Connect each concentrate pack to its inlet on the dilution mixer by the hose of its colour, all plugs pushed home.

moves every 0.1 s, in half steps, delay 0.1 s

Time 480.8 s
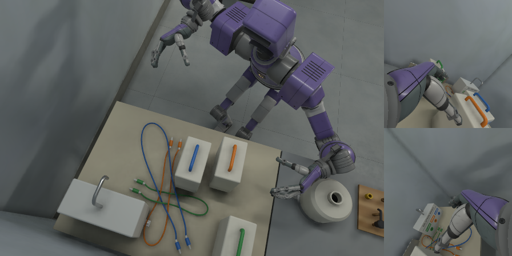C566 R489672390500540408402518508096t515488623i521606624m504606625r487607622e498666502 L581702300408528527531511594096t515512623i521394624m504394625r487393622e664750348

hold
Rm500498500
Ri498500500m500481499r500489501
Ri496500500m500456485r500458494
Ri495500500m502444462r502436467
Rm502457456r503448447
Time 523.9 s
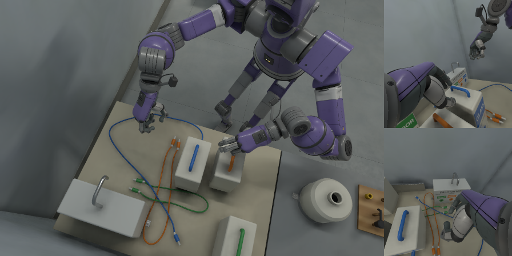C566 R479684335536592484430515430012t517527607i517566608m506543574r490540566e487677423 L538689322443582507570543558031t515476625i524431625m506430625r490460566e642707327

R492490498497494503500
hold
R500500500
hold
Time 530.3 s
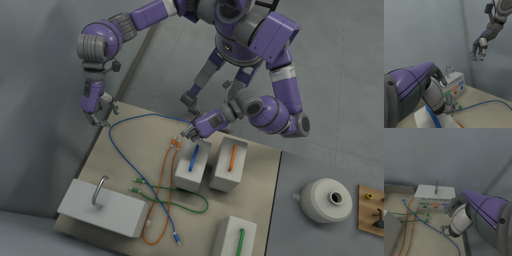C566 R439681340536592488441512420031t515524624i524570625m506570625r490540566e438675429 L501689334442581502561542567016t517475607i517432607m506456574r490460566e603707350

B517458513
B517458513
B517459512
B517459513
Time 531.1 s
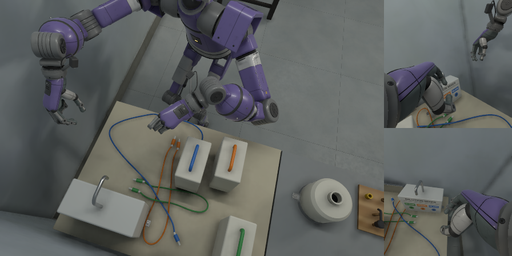C566 R412681342537592490447512416031t515524624i524570625m506570625r490540566e405675430 L474689340442581498556542572016t517475607i517432607m506456574r490460566e575707363

B515465511
B514466511
B513468510
B511471508
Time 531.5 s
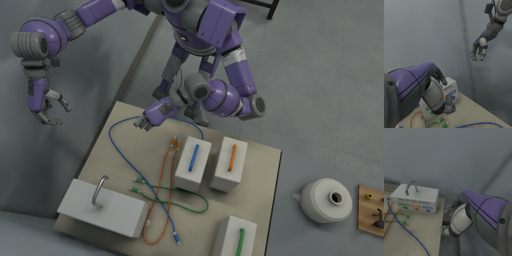C566 R401681341537592491449513415031t515524624i524570625m506570625r490540566e391675430 L463689341442581496554542573016t517475607i517432607m506456574r490460566e564707368

B511473508
B510476508
B509477507
B508480506
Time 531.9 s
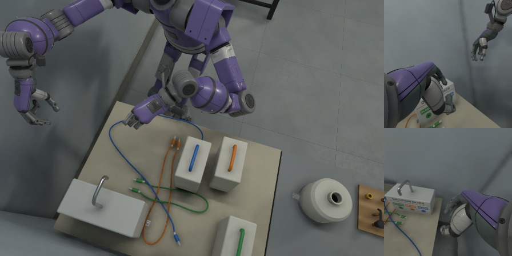C566 R393681341537592492451512414031t515524624i524570625m506570625r490540566e381675429 L455689342442581495552542575016t517475607i517432607m506456574r490460566e555707372

B507483505
B506486505
B504489503
B503492502
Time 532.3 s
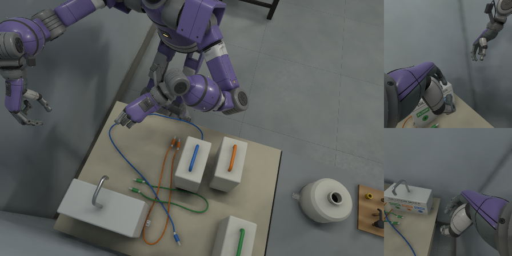C566 R388681341537592493452512413031t515524624i524570625m506570625r490540566e375675429 L450689343442581494551542575016t517475607i517432607m506456574r490460566e549707373

B502495501
hold
hold
hold
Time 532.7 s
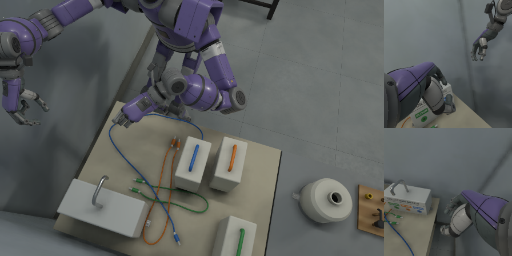C566 R387681341537592493452512413031t515524624i524570625m506570625r490540566e374675429 L449689343442581494551542575016t517475607i517432607m506456574r490460566e548707374

hold
hold
hold
L499502487502496500500
L499510459503486503500e481520502
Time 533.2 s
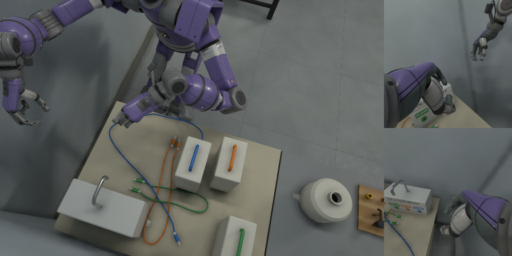C566 R387681341537592493452512413031t515524624i524570625m506570625r490540566e374675429 L449689342442581494550542576016t517475607i517432607m506456574r490460566e548708374

L500528420509474506500e461540508
L506554386515460507500e445558514
L511586371519450504500e432566521
L517622375527446500500e421572531
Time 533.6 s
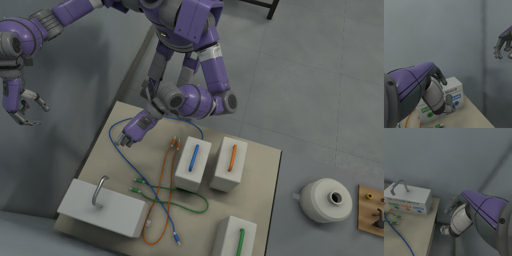C566 R387681341537592493452512413031t515524624i524570625m506570625r490540566e374675429 L450699321441580487528535589016t517475607i517432607m506456574r490460566e538718376

L521656392532444493500e415572540
L521668425532450487500e418562545
L520662459530458484500e428552545
L514632485524468485500e444536538
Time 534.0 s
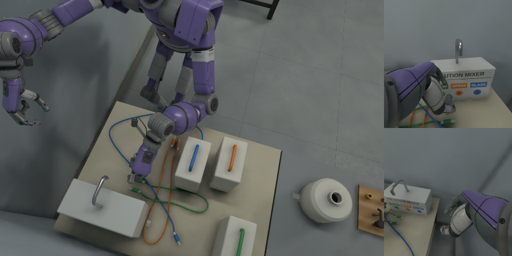C566 R387681341537592493452512413031t515524624i524570625m506570625r490540566e374675429 L455732304451586488496512599016t517475607i517432607m506456574r490460566e521730384

L509590498515480487500e463522526
L504540501
L502510500502498498500
hold
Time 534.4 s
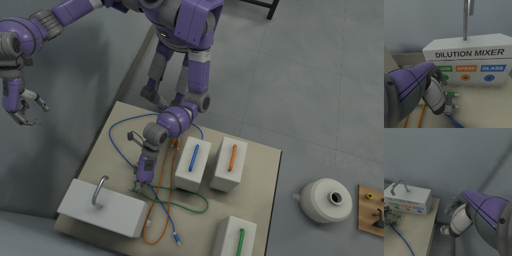C566 R387681341537592493452512413031t515524624i524570625m506570625r490540566e374675429 L456744304457590490488505599016t517475607i517432607m506456574r490460566e517733388

hold
L497512493500498498500t500498500i500501501
L493524486t500498499i500502500
L488540479502496500500t501494498i501506498m500500498r500500498
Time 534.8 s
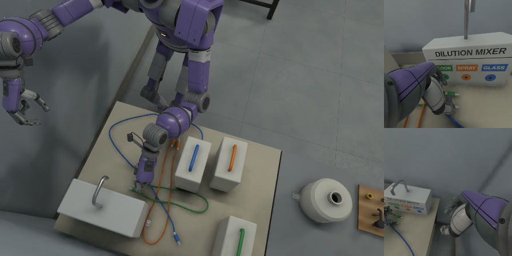C566 R387681341537592493452512413031t515524624i524570625m506570625r490540566e374675429 L455746303458590490487505599014t517474606i517432608m506456574r490460566e516733387

L485552474502496500500t500499499i500502499m500501500r499500500
L485556474502496500500t500501501i500499501r500500501
L487552476m500500501r500500501
L491542484500498500500
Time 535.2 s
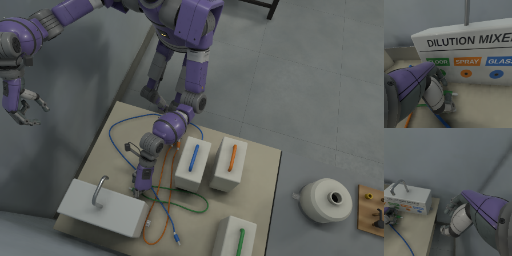C566 R387681341537592493452512413031t515524624i524570625m506570625r490540566e374675429 L452757298457590491485503599012t517473606i517433608m506457574r490460566e512732387

L496536489
L504528493i500499500
L508526494
L508520492
